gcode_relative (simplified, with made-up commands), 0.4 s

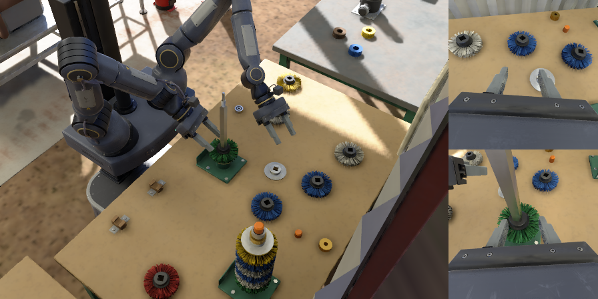R 413 -17 845, 77 15 -62, 19 -98 0, 55. L 581 151 825, 77 -24 -59, -30 -96 0, 55. Base. Camera 971 -731 1894, -37 52 -77, 81 59 0

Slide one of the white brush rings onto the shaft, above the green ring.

T1 G91 G1 X31.4 Y-57.4 Z8.2 A0.4 B-0.5 C4.9 S55.2
T2 G91 G1 X71.4 Y55.6 Z-13.0 A-0.1 B-1.3 C13.5 S55.0
